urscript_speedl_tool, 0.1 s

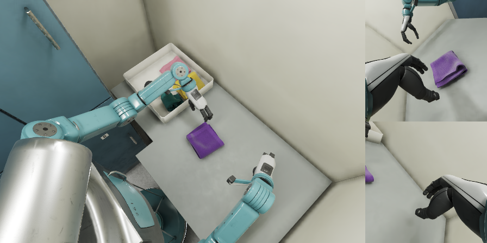R 240 801 182, 12 98 17, 56 -21 80, 45, tips 15 17 125, 21 77 126, 4 77 125. L 20 837 435, 10 99 -10, -69 14 71, 70, tips 15 -4 125, 21 -89 125, 4 -90 125. Base. Camera 1744, -6 90 43, 100 7 0

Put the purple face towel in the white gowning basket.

speedl(in_tool([0.000, 0.000, 0.000, 0.00, 0.00, 0.00]), a=5) # right
rq_move(136) # right
set_thumb([0.000, 0.000, 0.000]) # right
set_index([0.000, 0.000, 0.000]) # right
set_middle([0.000, 0.000, 0.000]) # right
speedl(in_tool([0.058, -0.045, 0.060, 0.01, 0.01, 0.05]), a=5) # left
rq_move(68) # left
set_thumb([0.000, 0.000, 0.000]) # left
set_index([0.000, 0.000, 0.000]) # left
set_middle([0.000, 0.000, 0.000]) # left
set_base([0.000, 0.000, 0.00])
